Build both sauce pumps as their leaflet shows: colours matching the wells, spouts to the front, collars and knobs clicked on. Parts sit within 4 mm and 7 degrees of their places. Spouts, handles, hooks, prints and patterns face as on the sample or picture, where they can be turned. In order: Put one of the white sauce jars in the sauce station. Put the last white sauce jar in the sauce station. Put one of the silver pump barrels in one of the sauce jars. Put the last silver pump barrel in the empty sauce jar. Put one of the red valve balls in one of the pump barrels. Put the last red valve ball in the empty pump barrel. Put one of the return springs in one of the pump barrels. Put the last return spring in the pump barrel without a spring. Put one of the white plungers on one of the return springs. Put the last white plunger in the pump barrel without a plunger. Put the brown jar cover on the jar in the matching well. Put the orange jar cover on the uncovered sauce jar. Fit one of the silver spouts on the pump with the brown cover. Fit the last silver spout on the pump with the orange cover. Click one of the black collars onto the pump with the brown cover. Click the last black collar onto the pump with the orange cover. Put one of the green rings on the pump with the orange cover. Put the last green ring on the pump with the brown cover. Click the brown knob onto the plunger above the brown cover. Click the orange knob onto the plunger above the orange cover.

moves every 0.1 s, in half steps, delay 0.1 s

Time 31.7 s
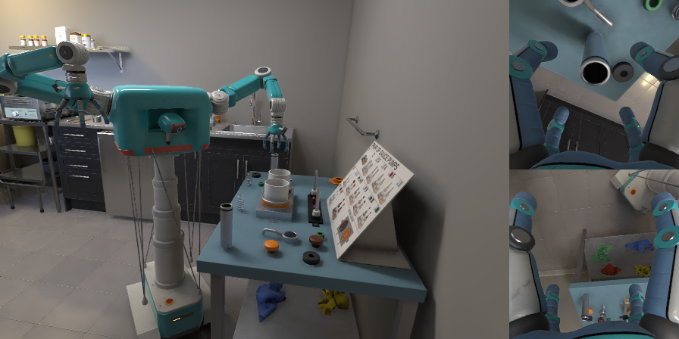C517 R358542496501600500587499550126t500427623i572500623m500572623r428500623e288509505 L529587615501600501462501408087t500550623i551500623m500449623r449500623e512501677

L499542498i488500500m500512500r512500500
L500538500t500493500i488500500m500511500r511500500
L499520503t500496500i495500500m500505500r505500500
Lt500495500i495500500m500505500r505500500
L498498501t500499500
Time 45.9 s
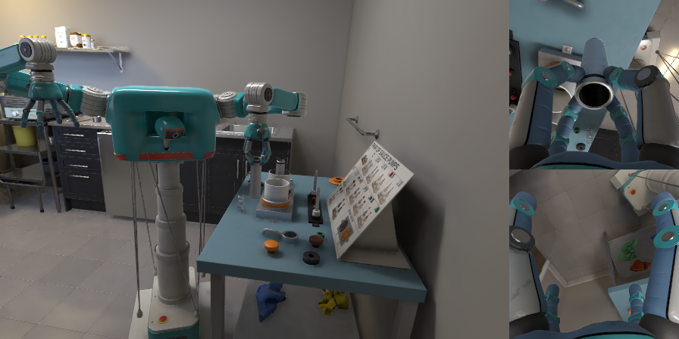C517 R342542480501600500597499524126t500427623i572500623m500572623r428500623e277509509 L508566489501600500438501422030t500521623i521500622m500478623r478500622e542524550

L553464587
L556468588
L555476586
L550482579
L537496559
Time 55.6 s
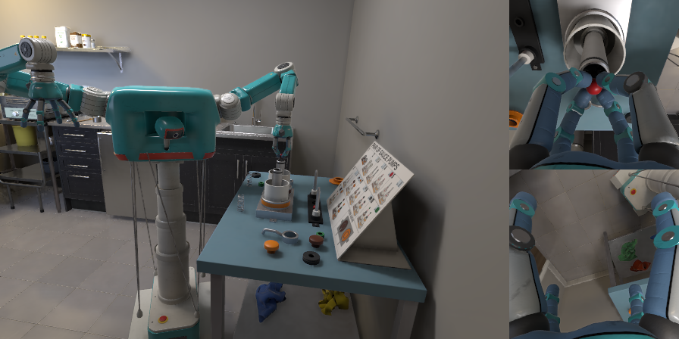C517 R342542480501600500597499524126t500427623i572500623m500572623r428500623e277509509 L531580550500600502420501440012t500512623i513500623m500487623r487500623e537497615

L498502501
hold
hold
Lt500493496i491500495m500510495r509500495
L501496502t500498499i497500499m500504499r503500499
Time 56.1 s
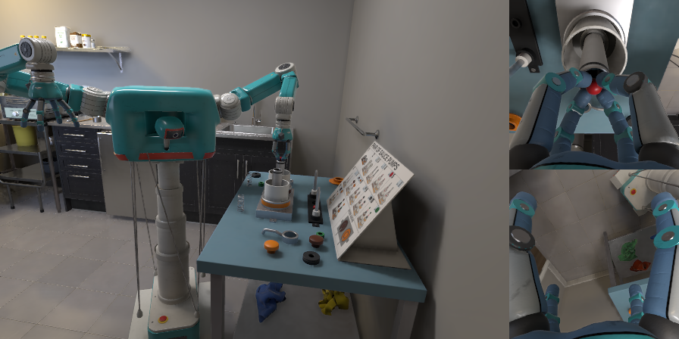C517 R342542481501600500597499524126t500427623i572500623m500572623r428500623e277509509 L530581550501600502420501440012t500512623i513500623m500487623r487500623e537497615

Lt500501500i501500500m500499500r499500500
L500496500t500502500i502500500m500498500r498500500
Lt500503500i503500500m500497500r497500500
Lt500504500i504500500m500496500r496500500
Lt500507500i506500500m500494500r494500500
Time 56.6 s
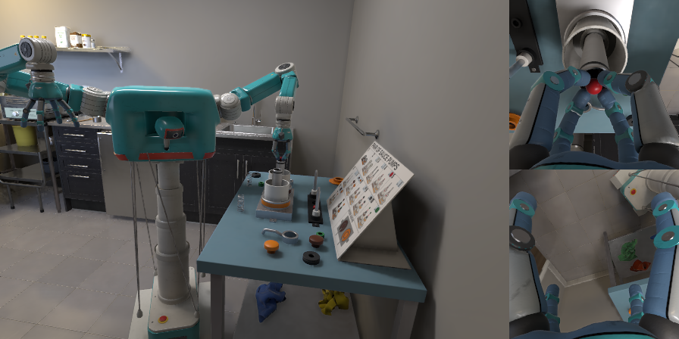C517 R342542481501600500597499524126t500427623i572500623m500572623r428500623e277509509 L531580550501600502420501440018t500515623i515500623m500484624r485500623e537497615

hold
Li504500500r496500500
hold
hold
hold
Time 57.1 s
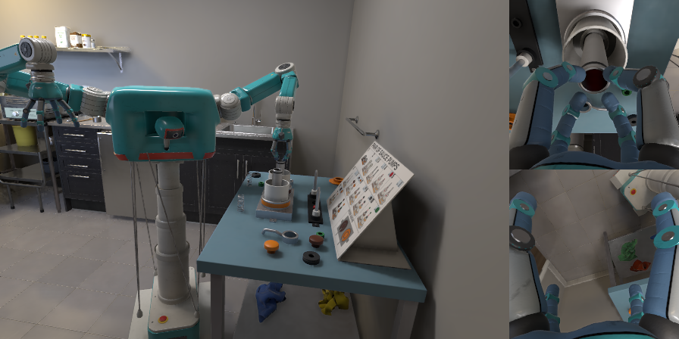C517 R342542481501600500597499524126t500427623i572500623m500572623r428500623e277509509 L530580550501600501420501440029t500522623i521500623m500479624r479500623e537497615

hold
hold
hold
hold
hold
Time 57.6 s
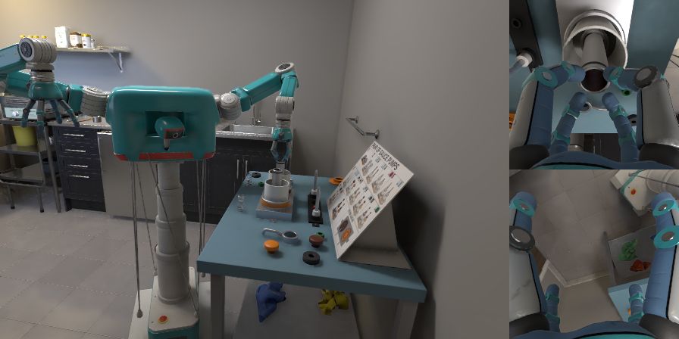C517 R342542481501600500597499524126t500427623i572500623m500572623r428500623e277509509 L530580550501600502420501440030t500522623i521500623m500479624r479500623e537497615

hold
hold
hold
hold
L505480497498492501500
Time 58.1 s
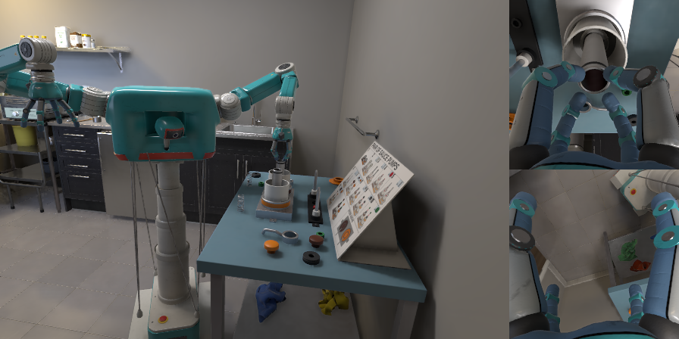C517 R342542481501600500597499524126t500427623i572500623m500572623r428500623e277509509 L530580550501600502420501440030t500522623i521500623m500479624r479500623e537497615

L514464489498482501500
L526470474500474500500
L537484462500466500500
L544496458500462500500
L544504458500462500500
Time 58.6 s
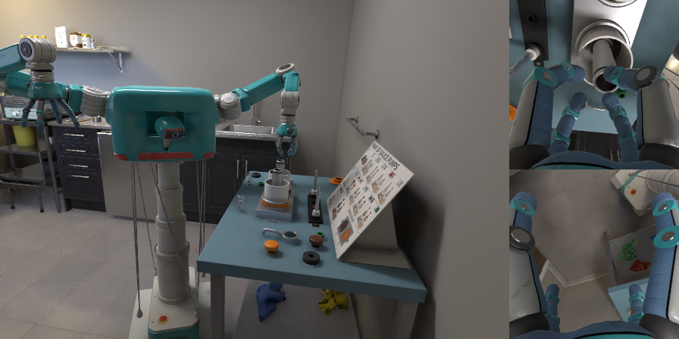C517 R342542480501600500597499524126t500427623i572500623m500572623r428500623e277509509 L539575543500600501438501421030t500522623i521500623m500479624r479500623e540500611

L542508462499462498500
L539512464499462498500
L537516465500462500500
L537518465500464500500
L537520465500462500500
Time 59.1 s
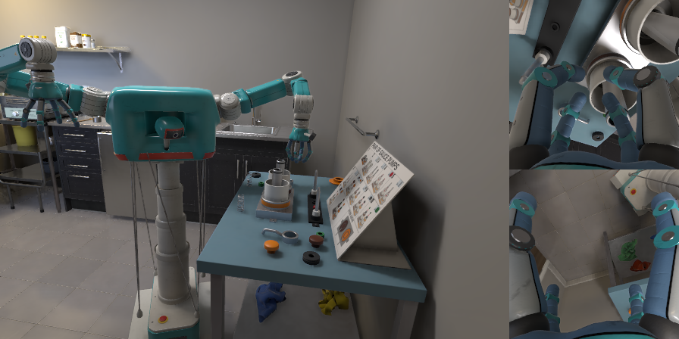C517 R342542480501600500597499524126t500427623i572500623m500572623r428500623e277509509 L549579532500600501470501405030t500522623i521500623m500479624r479500623e546509602

L535522466500462500500
L533526470499462498500
L533530470499462498500
L531534471500464500500
L529538472500464500500
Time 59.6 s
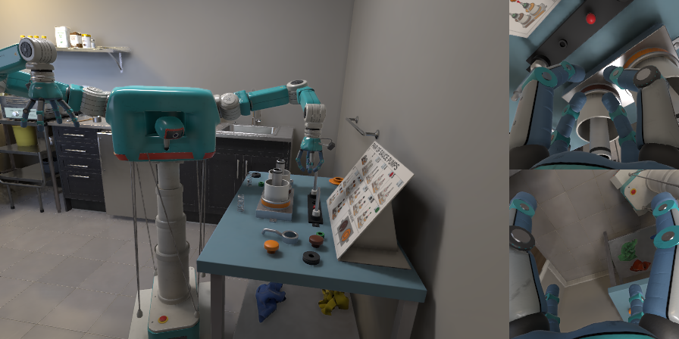C517 R342542481501600500597499524126t500427623i572500623m500572623r428500623e277509509 L558587524500600501503501400030t500522623i521500623m500479624r479500623e549518592

L524546475499462498500
L520554480499464498500
L514566489500470500500
L507572496500478500500e502528477
L502566499
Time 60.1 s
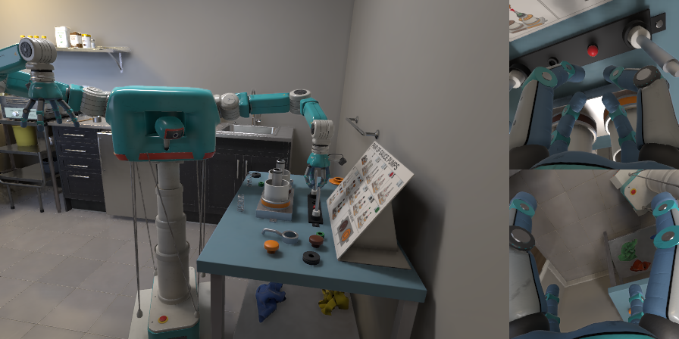C517 R342542480501600500597499524126t500427623i572500623m500572623r428500623e277509509 L564603519500600501534501406030t500522623i521500623m500479624r479500623e551528585

L500550500
L499528503
hold
hold
hold
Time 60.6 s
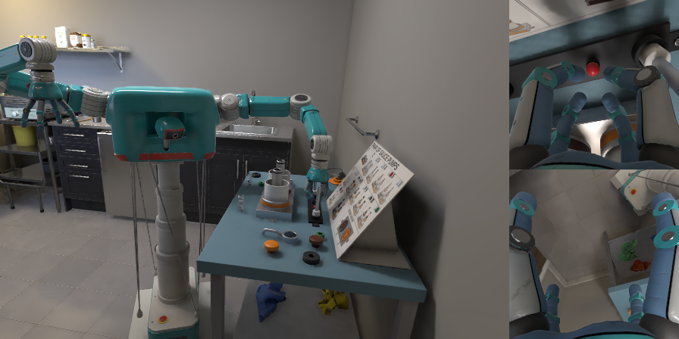C517 R342542480501600500597499524126t500427623i572500623m500572623r428500623e277509509 L564612519501600501536500407030t500522623i521500623m500479624r479500623e551531584

L501518502500498500500
L504536502
L504540502
L502530499
L498516501
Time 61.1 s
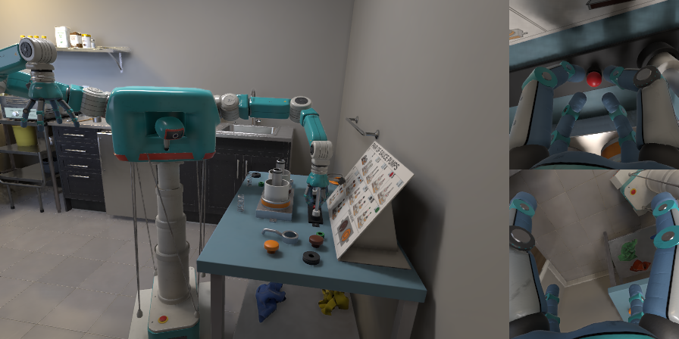C517 R342542480501600500597499524126t500427623i572500623m500572623r428500623e277509509 L565619519500600501537501407030t500522623i521500623m500479624r479500623e551535582

hold
hold
L501498502
Lt500496500i496500500m500505499r504500500
Lt500495500i495500500m500506499
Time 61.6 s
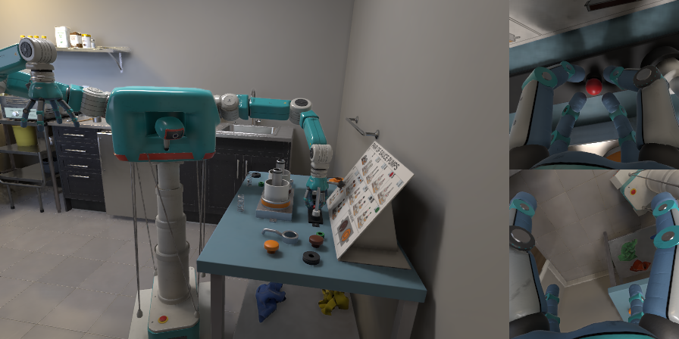C517 R342542480501600500597499524126t500427623i572500623m500572623r428500623e277509509 L565621519501600501537501407028t500521623i521500623m500479623r479500623e551535582

Lt500495500m500506500r504500500
Lt500495500i495500500m500505500r505500500
Lt500495500i495500500m500505500r505500500
Lt500495500i495500500m500505500r505500500
Lt500499500i495500500m500501500r505500500
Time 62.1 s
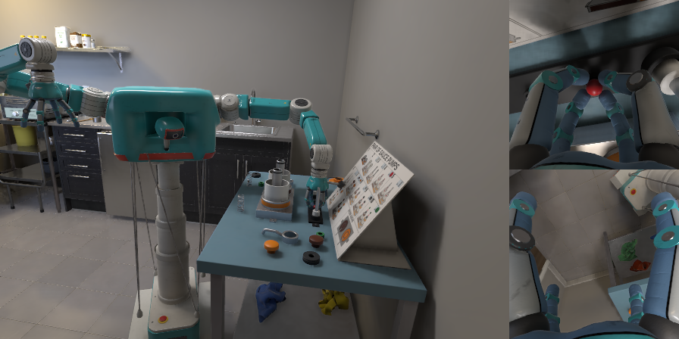C517 R342542480501600500597499524126t500427623i572500623m500572623r428500623e277509509 L565621519501600501537501407015t500514623i515500623m500486624r485500623e551535582

Lt500498499i498500499m500503499r502500499
Lt500495497i493500496m500508495r506500496
Lt500491495i488500493m500513493r511500493
L498494501t500490495i487500493m500515492r513500493
L498470501m500514493
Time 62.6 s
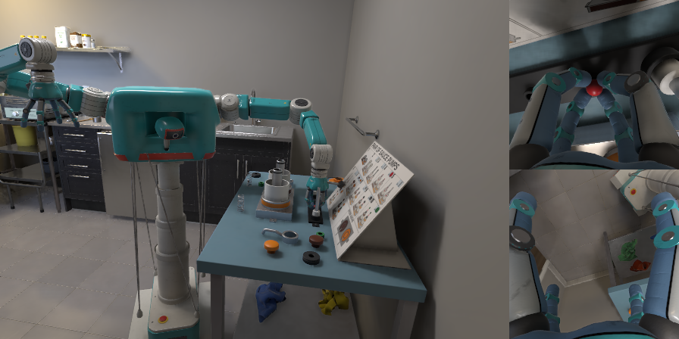C517 R342542480501600500597499524126t500427623i572500623m500572623r428500623e277509509 L565621519501600501537501407013t500513623i513500623m500487623r487500622e551535582

L500440500
L498412501
L493394500
L488388500
L484388501
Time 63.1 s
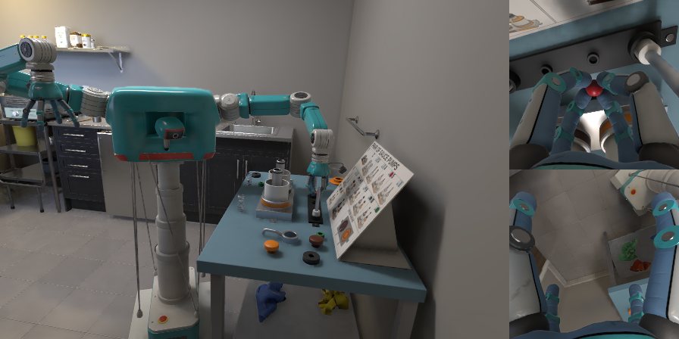C517 R342542480501600500597499524126t500427623i572500623m500572623r428500623e277509509 L564600519501600501537500407012t500513623i513500623m500487623r487500622e551524586

L477388501
L469392500
L455398500
L441408500
L422434500503502501500
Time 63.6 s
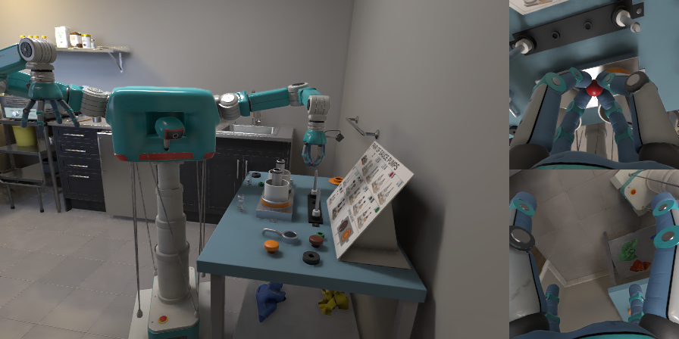C517 R342542480501600500597499524126t500427623i572500623m500572623r428500623e277509509 L553570518501600500537500407012t500513623i513500623m500487623r487500622e549515590

L407464500
L400500499
L402524498
L423534499
L448530500
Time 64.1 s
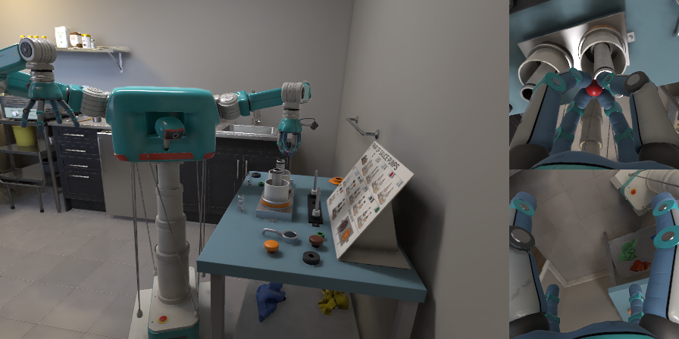C517 R342542480501600500597499524126t500427623i572500623m500572623r428500623e277509509 L528570517501600501536501407012t500513623i513500623m500487623r487500622e549517585

L475516502
hold
hold
L500520500498500501500e500498500
L502540499
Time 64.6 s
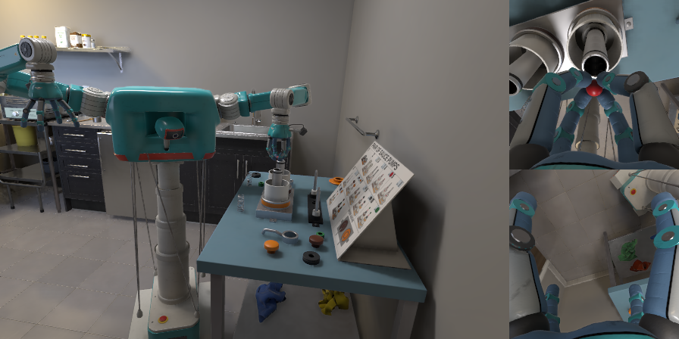C517 R342542480501600500597499524126t500427623i572500623m500572623r428500623e277509509 L525574517501600501537501407012t500513623i513500623m500487623r487500622e550518584

L500538500
L501528502
L501512502
hold
hold
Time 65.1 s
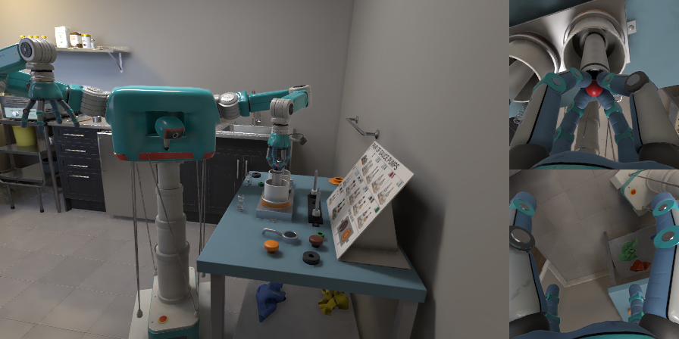C517 R342542480501600500597499524126t500427623i572500623m500572623r428500623e277509509 L525581517500600501536501407012t500513623i513500623m500487623r487500622e550520584

Lt500493497i490500495m500510495r509500496
L498496501t500498499i497500499m500504499r503500499
Lt500501500i501500500m500499500r499500500
Lt500502500i502500500m500498500r498500500
Lt500503500i503500500m500497500r497500500
Lt500504500i504500500m500496500r496500500
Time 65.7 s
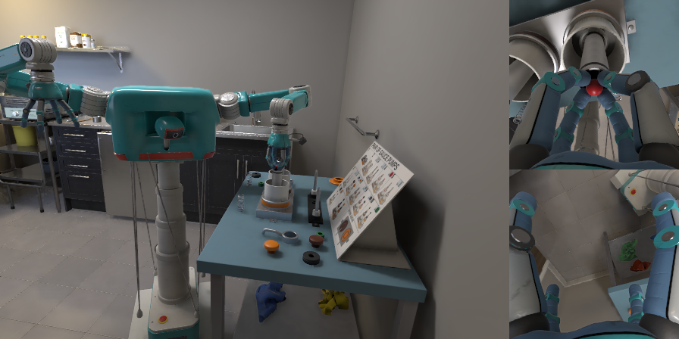C517 R342542480501600500597499524126t500427623i572500623m500572623r428500623e277509509 L525581517500600501536501407017t500515623i515500623m500485623r485500623e550520584

Lt500506500i506500500m500493500r494500500
Li506500500
Li504500500
hold
hold
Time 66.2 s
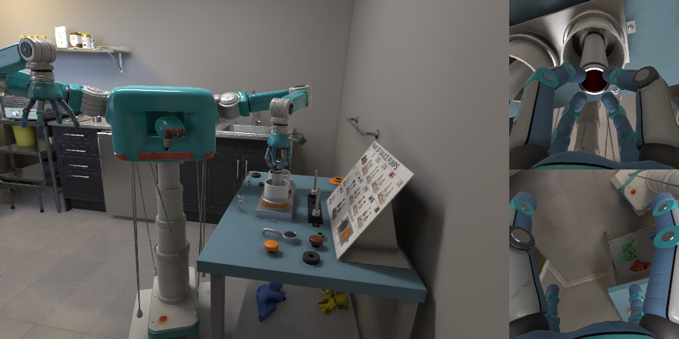C517 R342542480501600500597499524126t500427623i572500623m500572623r428500623e277509509 L525581517500600501536501407029t500521623i521500623m500479623r479500623e550520584

hold
hold
hold
hold
hold
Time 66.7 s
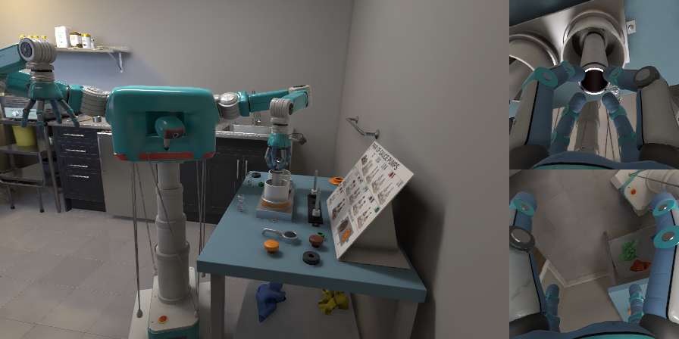C517 R342542480501600500597499524126t500427623i572500623m500572623r428500623e277509509 L525581517500600501536501407030t500521623i521500623m500478623r479500623e550520584

L498494501t500501500i501500500r499500500
L491480501t500509500i509500500m500491500r491500500
L478466502500504500500t500517500i517500500m500483500r483500500
L446470501500508500500t500521500i522500500m500479500r478500500
L416484501500512500500
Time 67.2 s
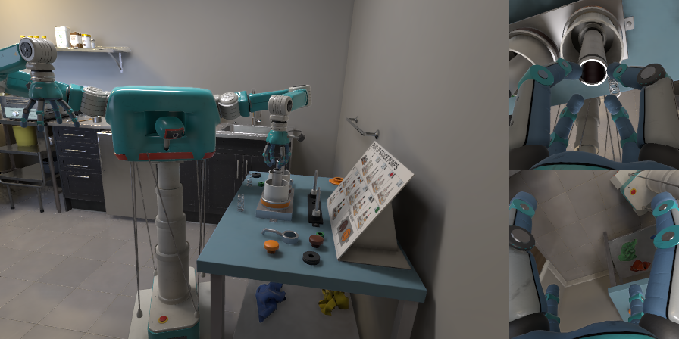C517 R342542481501600500597499524126t500427623i572500623m500572623r428500623e277509509 L521576517500600501535500406051t500533624i531500623m500468624r469500623e550519581

L404506502500514500500i510500500r490500500
L404530502500516500500
L416556501500516500500
L432574501500516500500
L451588501500514500500
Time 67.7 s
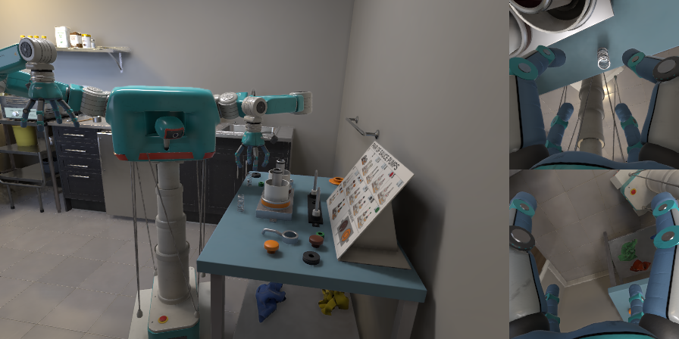C517 R342542480501600500597499524126t500427623i572500623m500572623r428500623e277509509 L496587517501600501520500402075t500544623i545500623m500456623r456500623e548530565

L469592500500514500500e492554472
L485576502500510500500m500499500
L494552502500506500500
L498526501500504500500
hold
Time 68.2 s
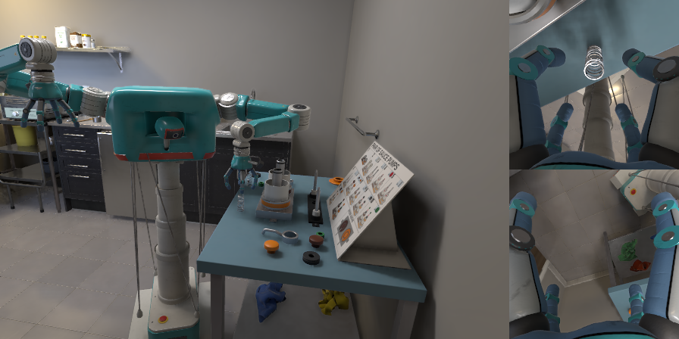C517 R342542480501600500597499524126t500427623i572500623m500572623r428500623e277509509 L491605517501600501512501401075t500544623i545500623m500456623r455500623e546540560

hold
L499498503
L499500503t500496500i496500500m500504500r504500500
L501514502t500488500i488500500m500512500r512500500
L500528504498500501500t500488500r512500500
L500534504t500488500i488500500m500512500r512500500
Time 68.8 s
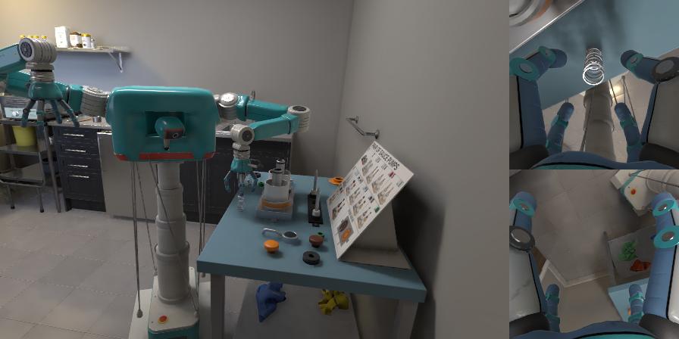C517 R342542480501600500597499524126t500427623i572500623m500572623r428500623e277509509 L491608517501600501511501401063t500537624i539500624m500461624r461500623e546542561

L501528502t500497499i496500499m500504499r504500499
L500514500t500495498i493500498m500507498r506500498
L498504501t500499500i498500500m500502500r501500500
Lt500496499i495500499m500505499r505500499
Lt500497500
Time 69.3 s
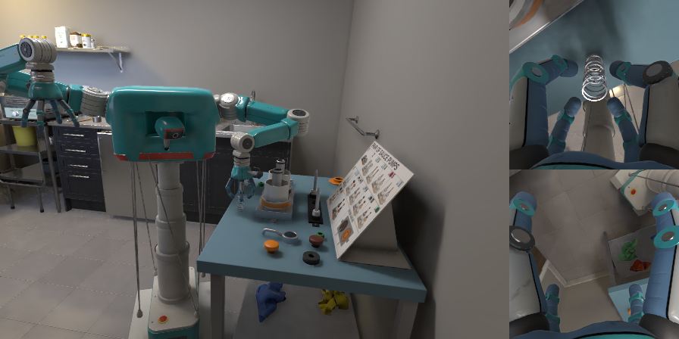C517 R342542480501600500597499524126t500427623i572500623m500572623r428500623e277509509 L491613517500600500511500401044t500529623i529500623m500471623r471500622e546545561

Lt500496501i496500501m500504501r503500501
Li497500501m500503501r502500501
Lt500497501i497500501m500503501r503500501
Lt500495500i495500500m500505500r504500500
Lt500494500i495500500m500505500r505500500
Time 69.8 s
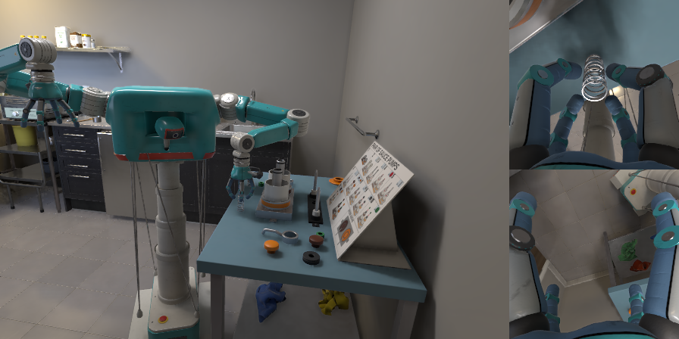C517 R342542480501600500597499524126t500427623i572500623m500572623r428500623e277509509 L491613517500600500511500401035t500524623i525500623m500476623r475500623e546545561

Lt500494500i495500500m500505500r505500500
Lt500495500i495500500m500505500r504500500
Lt500494500i495500500m500505500r505500500
Lt500496500i494500500m500506500r505500500
Lt500500499i499500499m500500499r505500500
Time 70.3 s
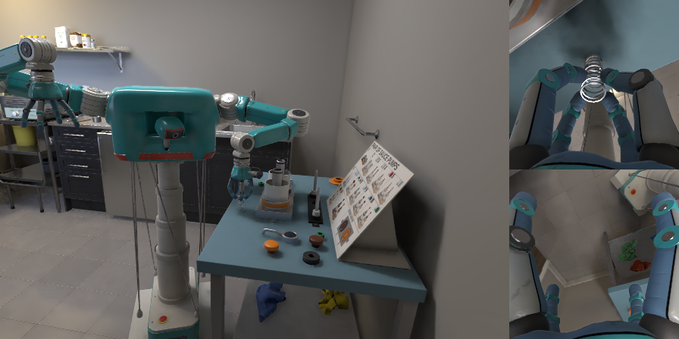C517 R342542480501600500597499524126t500427623i572500623m500572623r428500623e277509509 L491613517500600500511500401023t500517624i518500624m500481624r481500623e546545561

Lt500497499i497500499m500504499r501500500
Lt500493497i492500496m500509496r506500497
Lt500489495i487500494m500514494r510500494
Lt500488494i485500492m500516492r513500493
L501492502i485500493
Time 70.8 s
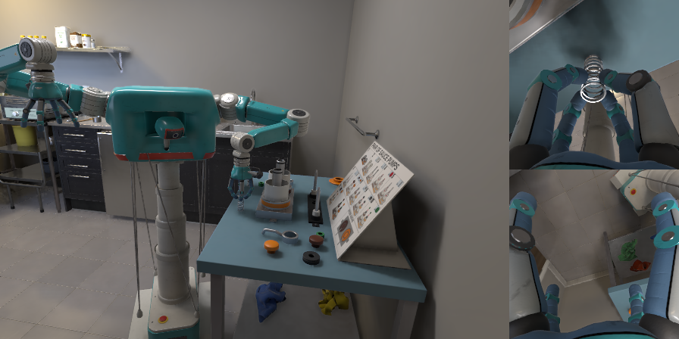C517 R342542480501600500597499524126t500427623i572500623m500572623r428500623e277509509 L491613517500600500511500401020t500516623i517500623m500482624r483500623e546545561

L501470502t500489495
L503444501i486500494m500515493
L510420501
L520402502
L533396503
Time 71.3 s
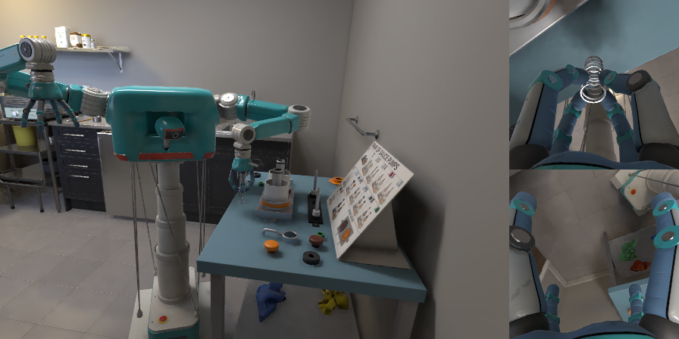C517 R342542480501600500597499524126t500427623i572500623m500572623r428500623e277509509 L494597517500600500511500401020t500515623i517500623m500482623r483500622e547535564

L543398501
L552404500
L559408500e504442547
L567414500e502450548
L571420500e501456549
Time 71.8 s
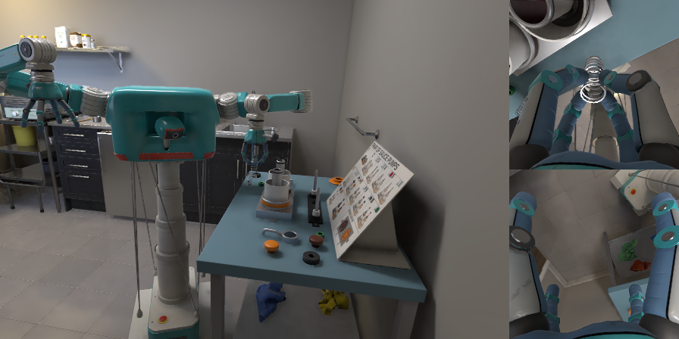C517 R342542480501600500597499524126t500427623i572500623m500572623r428500623e277508509 L507573517500600500511500401020t500515623i517500623m500482623r483500622e549519576

L574434501e498468542
L574450501
L554478499
L532502501
L513508501
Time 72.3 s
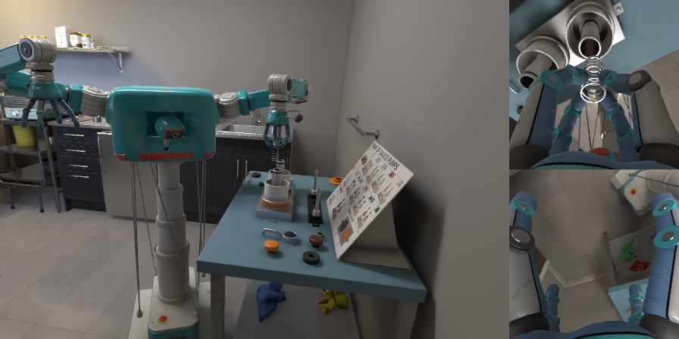C517 R342542481501600500597499524126t500427623i572500623m500572623r428500623e277509509 L524561517500600500511500401020t500515623i517500623m500482623r483500622e549514584

hold
hold
hold
L500518500
L502534499
L502534499
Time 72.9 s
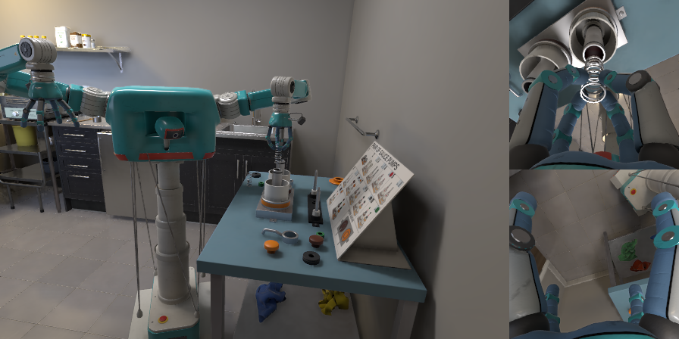C517 R342542480501600500597499524126t500427623i572500623m500572623r428500623e277509509 L525565517501600501511501401020t500515623i517500623m500482623r483500622e549515584

L501528502
L501524502
L499524503
L498534501
L500542500
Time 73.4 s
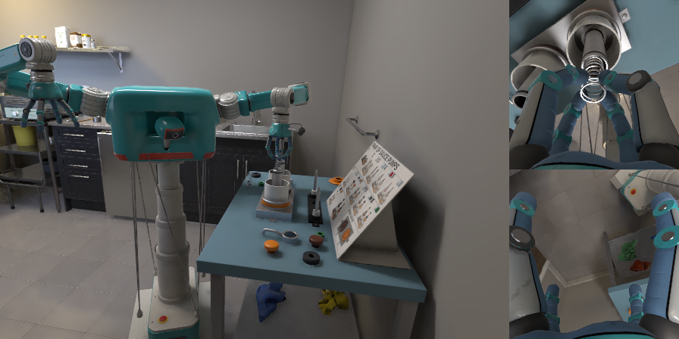C517 R342542480501600500597499524126t500427623i572500623m500572623r428500623e277509509 L525573517501600501511500401020t500515623i517500623m500482623r483500622e550518584

L500536500
L501524502
L499512503
hold
hold
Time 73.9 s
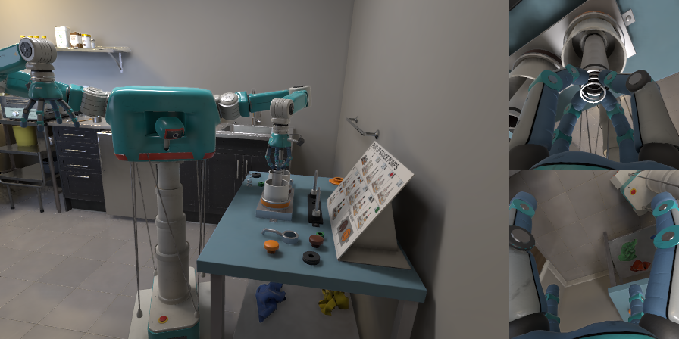C517 R342542480501600500597499524126t500427623i572500623m500572623r428500623e277509509 L525581517501600501511501401020t500515623i517500623m500482623r483500622e550520584

hold
hold
hold
hold
L500496500t500493497i491500496m501509496r507500497
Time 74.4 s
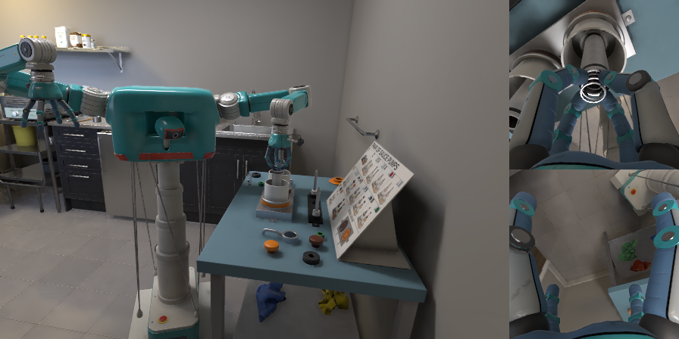C517 R342542480501600500597499524126t500427623i572500623m500572623r428500623e277509509 L525581517501600501511501401020t500515623i517500623m500482623r483500622e550520584

Lt500499500i498500500m500502500r501500500
Lt500501500i501500500m500499500r499500500
Lt500502500i502500500m500498500r498500500
Lt500503499i503500499m500497499r497500499
Lt500507499i506500499m500494499r494500499
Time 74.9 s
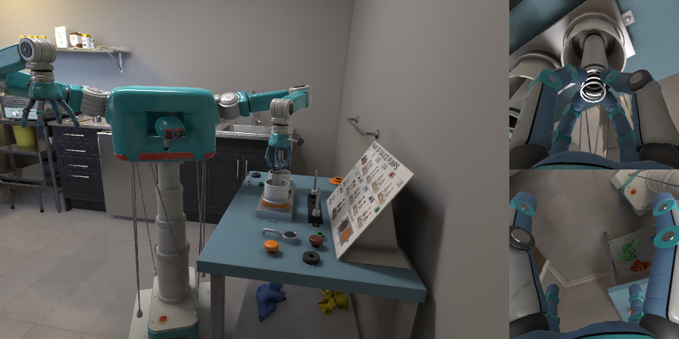C517 R342542480501600500597499524126t500427623i572500623m500572623r428500623e277509509 L525581517501600501511500401025t500518624i519500624m500480624r481500623e550520584

Lt500511499i509500499m500491499r490500500
Lt500508500i508500500m500493500r493500501
hold
hold
Lr499500500
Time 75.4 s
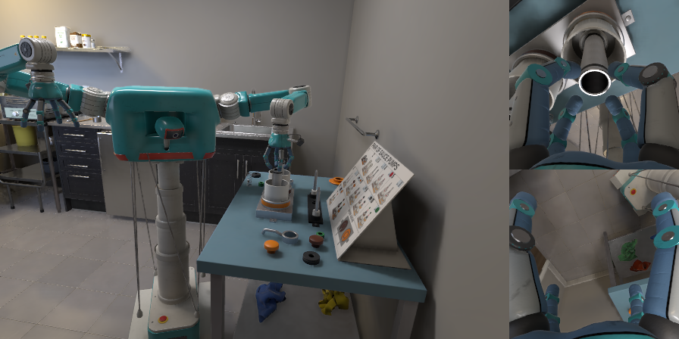C517 R342542480501600500597499524126t500427623i572500623m500572623r428500623e277509509 L525581517501600501511500401042t500528623i527500623m500472623r473500623e550520584

L499494503
L499480503
L500468500
L500464500
L499468503
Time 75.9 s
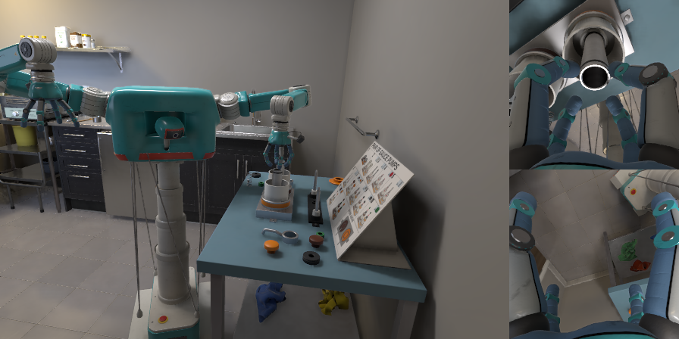C517 R342542480501600500597499524126t500427623i572500623m500572623r428500623e277509509 L525577517501600501511500401043t500528623i528500623m500472623r472500623e550518584

L499482503
hold
L500498500
hold
hold
B496500494
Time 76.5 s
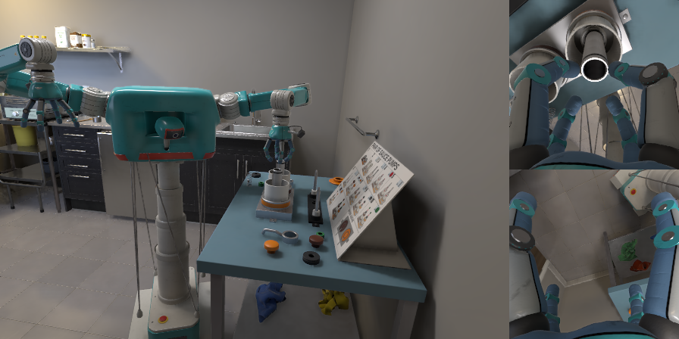C517 R342542480501600500597499524126t500427623i572500623m500572623r428500623e277509509 L525574517501600501511500401043t500528623i528500623m500472623r472500623e549518584

B490500484
B484500470
R496496509 L497494507 B478500459
L497496502 B472499448
R498498501 B466499436
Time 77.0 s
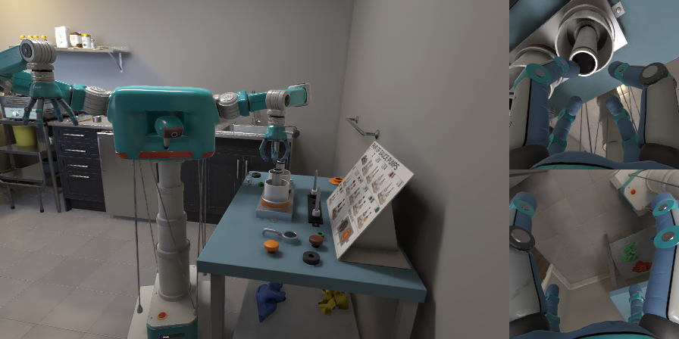C517 R333542494501600500599499516126t500427623i572500623m500572623r428500623e270509532 L519574515501600501503501400043t500528623i528500623m500472623r472500623e548518579

L500498500 B462498424
R498496504 B459498415
L500498500 B457497405
B456497398
R500498500500502500500 L499498498 B456497394
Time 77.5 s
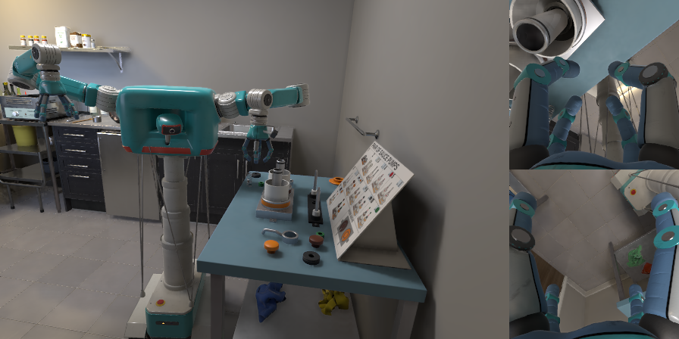C517 R315542533501600499600499494126t500427623i572500623m500572623r428500623e262509586 L501574513501600500481500402043t500528623i528500623m500472623r472500623e543518568

R501498502 B457496396
B459494400
B463493406
B467492412
B472491421
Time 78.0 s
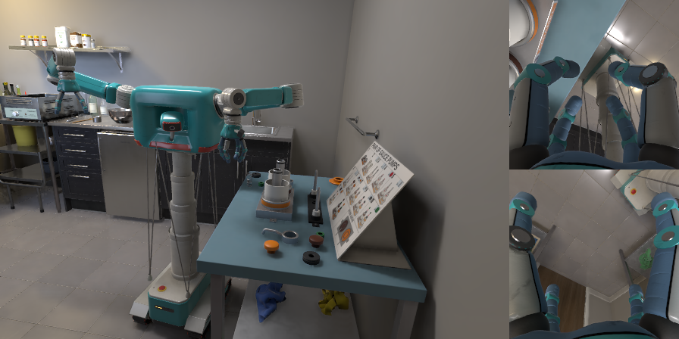C517 R304542578500600499595499468126t500427623i572500623m500572623r428500623e265509640 L479574512501600500457500410043t500528623i528500623m500472623r472500623e534518554

B478490432
R501498497 B485490444
L500498500 B493489458
R500498496500498500500 L502498499 B497489477
B493488503
